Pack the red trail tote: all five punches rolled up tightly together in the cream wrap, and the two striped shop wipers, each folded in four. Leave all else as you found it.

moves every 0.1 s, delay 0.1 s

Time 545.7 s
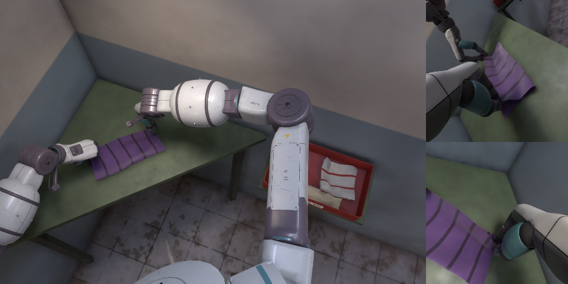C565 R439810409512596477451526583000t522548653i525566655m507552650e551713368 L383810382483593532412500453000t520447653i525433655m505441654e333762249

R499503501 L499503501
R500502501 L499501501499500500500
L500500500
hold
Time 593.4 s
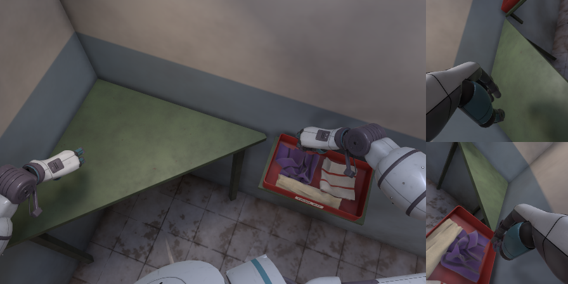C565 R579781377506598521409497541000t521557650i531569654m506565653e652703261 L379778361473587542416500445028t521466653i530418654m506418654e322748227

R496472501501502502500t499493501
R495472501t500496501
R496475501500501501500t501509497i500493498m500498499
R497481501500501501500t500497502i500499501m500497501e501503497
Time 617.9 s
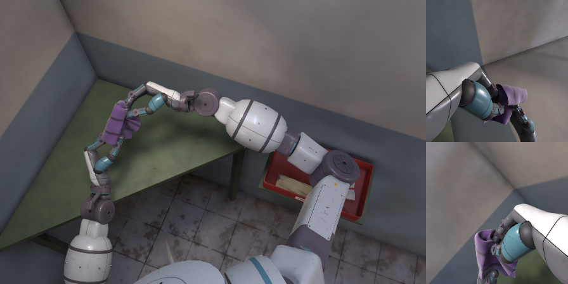C565 R432749392418518446445500584001t522549651i529571654m506570654e590760344 L420765378568461562571515432000t521455654i528436655m506438655e390824220

hold
hold
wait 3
R500501500 L500496500497500502500
R500502500 L499492500495500504500
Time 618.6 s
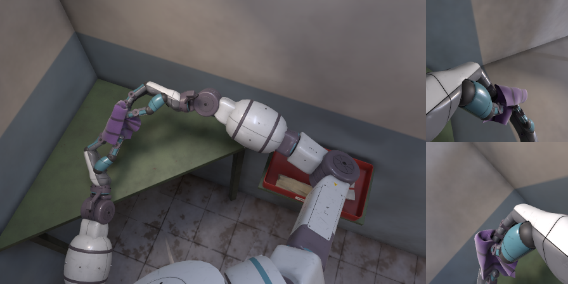C565 R432749392418518446445500584001t522549651i529571654m506570654e590760344 L420765378568461562571515432000t520454654i525435655m506438655e391824220

R500503499 L498486499491501506500
R500504499 L497483498489501508500
R500505499e502500499 L496481497488501510500
R500505499e502500499 L496481497487501510500
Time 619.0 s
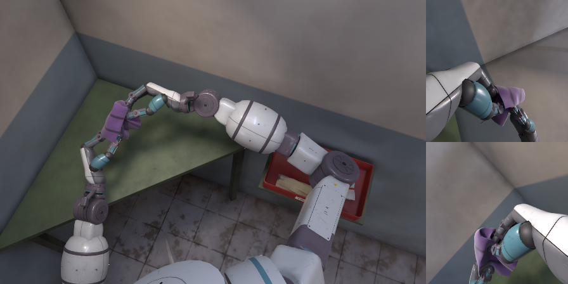C565 R432750392418518446445500584001t522549651i529571654m506570654e590761344 L419760378571474565569513429000t520454654i525435655m506438655e394825221

R500505499t501511495i500491496m500499498e501501499 L496481498487501510500
R499505499t500493500i500505499m500510500 L497481499487501510500
R499505499t499480502i500516501m500517501 L498483499487502510500e475486520
R498505499t499478502i500517501m500516501 L498484500488502510500e469482521
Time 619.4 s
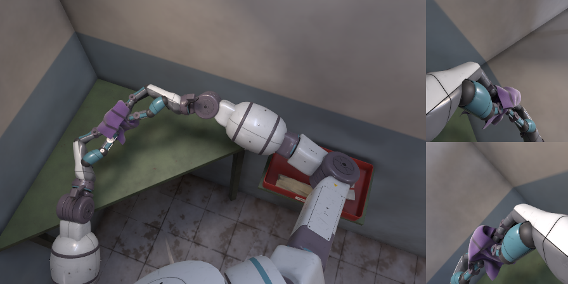C565 R432752392418518446445500584004t522548651i530572654m506573653e591761343 L418754377574496567567509426000t520454654i525435655m506438655e392823226

R498505499 L498485501488502511500
R498505499t500495500i500503500m500503500 L499487501488503511500
R499504499 L500486501489503511500
R500503499 L500487501489503511500
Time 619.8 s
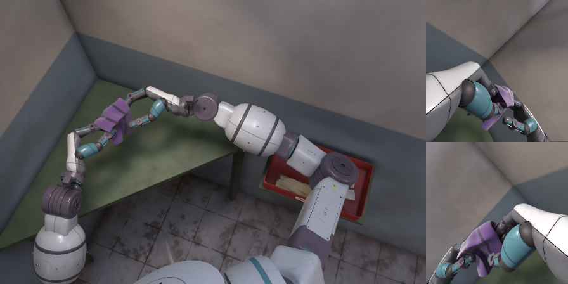C565 R431754391418518446445500584041t521527653i530589655m506589654e590762343 L417748377575518563563505423000t520454654i525435655m506438655e379815236

R500502500 L500487502488503511500
L500487502488503511500
L499490502490503510500
R501499500 L499493501493502507500
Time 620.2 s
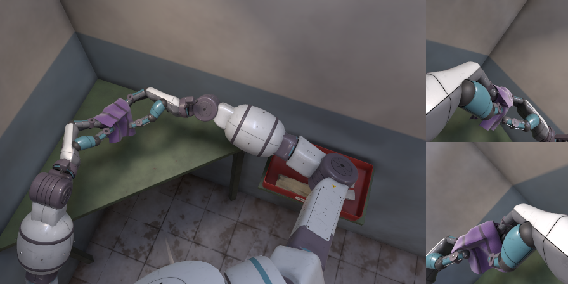C565 R431755391418518446445500584040t521528653i530588655m506589654e590763343 L418744378574539556560501420000t520454654i525435655m506438655e367804247

R506498500501501499500 L500497500
R512497500502502497500 L500498499499501502500
R519495500503502495500 L500497500499502503500
R524493500504502494500 L500496501497503505500
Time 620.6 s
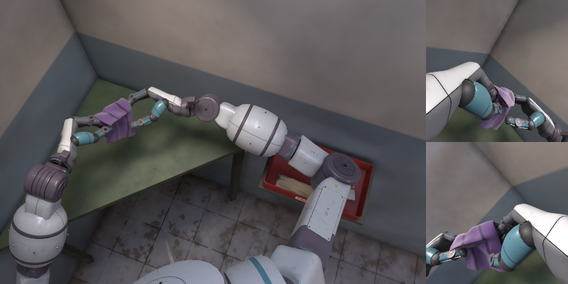C565 R433754392417520447446500584040t521528653i530588655m506589654e593761342 L417742378572547551558500419000t520454654i525435655m506438655e363799251

R527493501504503493500 L500496502495504507500
R527494501504502493500 L500495502494505510500
R527496500505501492500e523474493 L500495503494506511500
R527498498505500491500 L499494503494506511500
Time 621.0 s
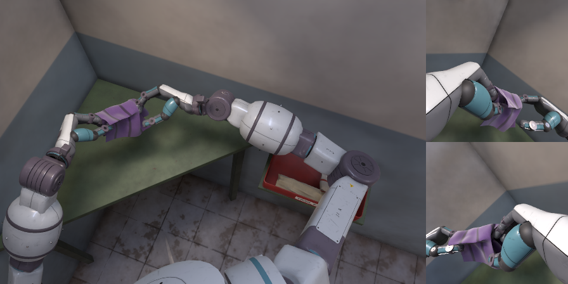C565 R444752392418530452450500586040t521528653i530588655m506589654e602751340 L417741378570556545553501415000t520454654i525435655m506438655e358792256

R527499498505500491500 L500494503494506511500
R527499497505500491500 L500494502494506511500
R527499497505500492500 L501495503494507511500
R526499497505499492500 L501495503494507511500
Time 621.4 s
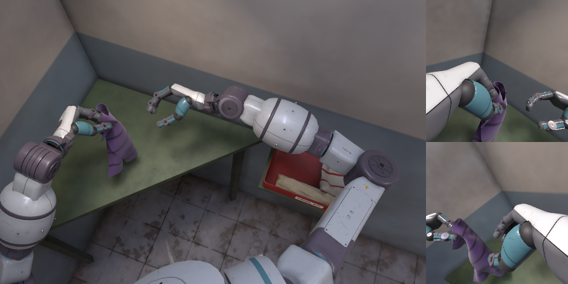C565 R455753391422544455450500587040t521528653i530588655m506589654e611742336 L417739379563570534546501411000t520454654i525435655m506438655e353782263

R526500497505499491500 L501495503495507511500
R526499498505500491500 L501497503497508511500
R526499497504500491500 L502498503498509510500
R526499497504500491500 L503499502498510510500
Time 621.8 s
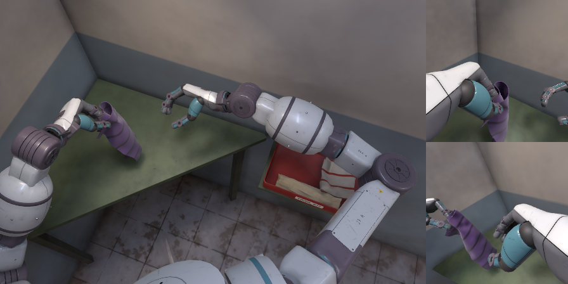C565 R467753390428556459450500587040t521528653i530588655m506589654e618735331 L417738379554581522536502407000t520454654i525435655m506438655e350772270

R527500497505499491500 L503498503498510510500
R526501496505499492500 L503499503499510510500
R526503496504498493500 L503499503499509510500
R526504495504498493500 L504499502499509510500
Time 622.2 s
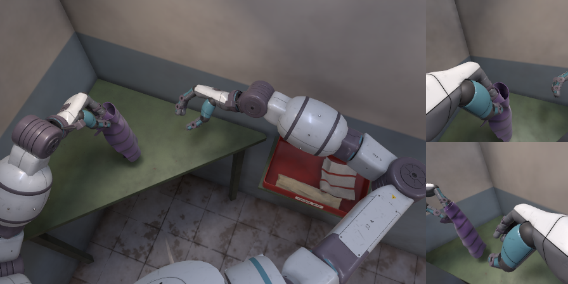C565 R478753389435567463450499586040t521528653i530588655m506589654e624730326 L418738380544589513522504402000t520454654i525435655m506438655e349766275

R525503495504498492500 L503499503498510509500
R525503495504499492500 L503499503498510509500
R525503496504499493500 L504499502499510510500
R526503496504498493500 L504499502499509510500
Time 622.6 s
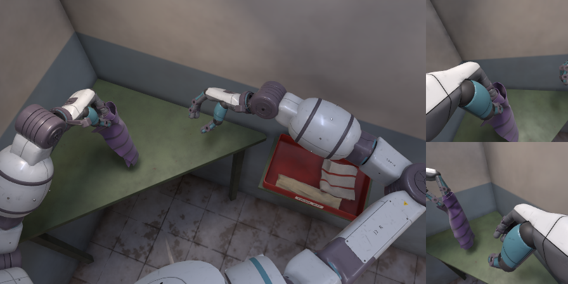C565 R489755387443575466448500585040t521528653i530588655m506589654e630725320 L419738381533594505508503400000t520454654i525435655m506438655e349760279

R526503495504498492500 L504499502499509510500
R525503495504498493500 L503499503499509509500
R520503496504499494500 L502500502499508508500
R515502498503499496500 L502500501499506506500
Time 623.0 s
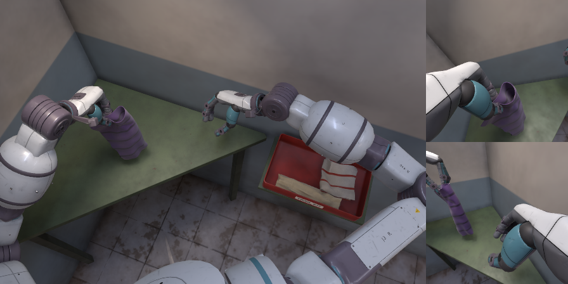C565 R501757385453583470446500584040t521528653i530588655m506589654e635719312 L420738382518598500492502400000t520454654i525435655m506438655e350753284

R507501499501499497500 L501500501499503503500
hold
hold
L500500500
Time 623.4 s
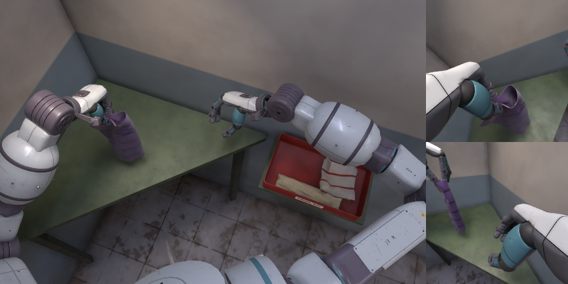C565 R504758385456585471445500584040t521528653i530588655m506589654e636718311 L420738382514599499488500401000t520454654i525435655m506438655e350752285

hold
hold
hold
hold
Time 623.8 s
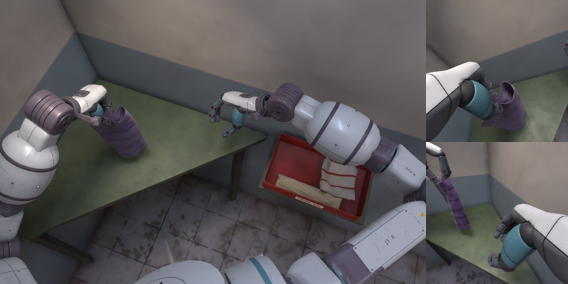C565 R504758385456585471445500584040t521528653i530588655m506589654e636718311 L420738382514599499488500401000t520454654i525435655m506438655e351752285

hold
hold
hold
hold
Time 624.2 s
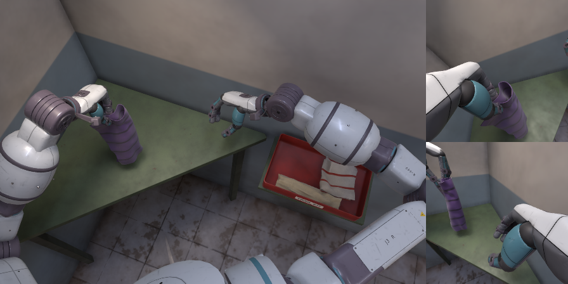C565 R504758385456585471445500584040t521528653i530588655m506589654e636718311 L420738382514599499488500401000t520454654i525435655m506438655e351752285

hold
hold
hold
hold
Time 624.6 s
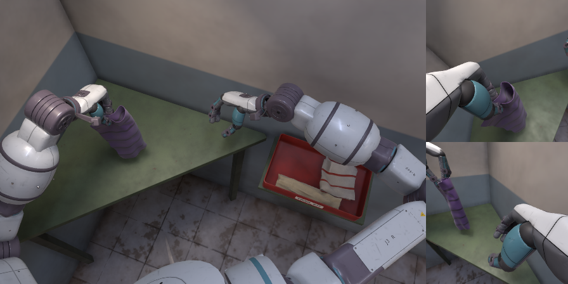C565 R504758385456585471445500584040t521528653i530588655m506589654e636718311 L420738382514599499488500401000t520454654i525435655m506438655e351752285

hold
hold
hold
hold
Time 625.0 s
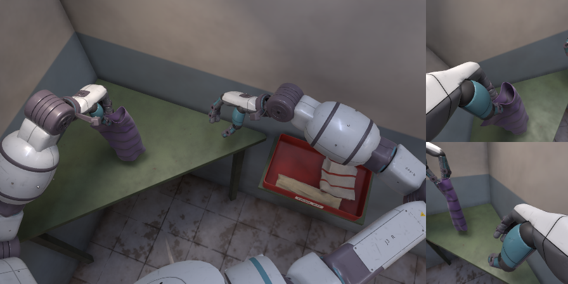C565 R504758385456585471445500584040t521528653i530588655m506589654e636718311 L420738382514599499488500401000t520454654i525435655m506438655e351752285

hold
hold
hold
hold
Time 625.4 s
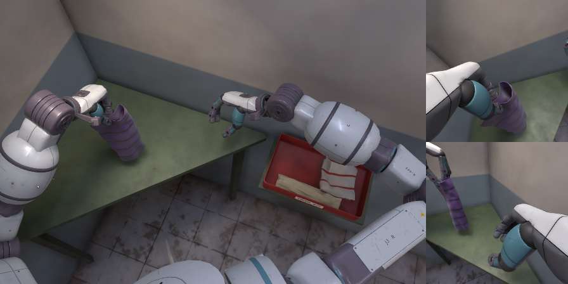C565 R504758385456585471445500584040t521528653i530588655m506589654e636718311 L420738382514599499488500401000t520454654i525435655m506438655e351752285

hold
hold
hold
hold
